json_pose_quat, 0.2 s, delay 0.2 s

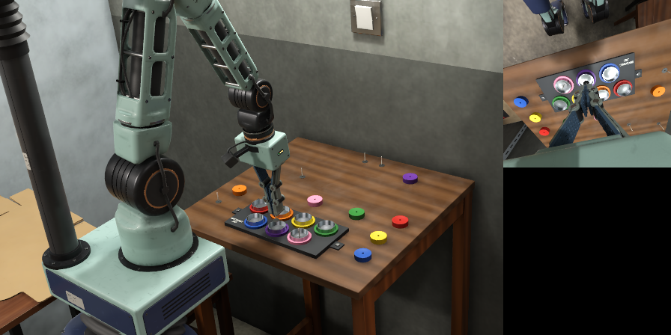R 357 -6 74, 13 0 -99, -1 100 0, 1. Base. Camera -661 -924 882, 64 61 -46, 65 -76 -11
{"arm": {"position": [0.357, -0.006, 0.074], "rotation": [0.068, -0.003, 0.998, 0.002], "gripper": 0.001}, "base": [0.000, 0.000, 0.000]}

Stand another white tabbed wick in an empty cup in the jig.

{"arm": {"position": [0.357, -0.006, 0.061], "gripper": 0.000}}
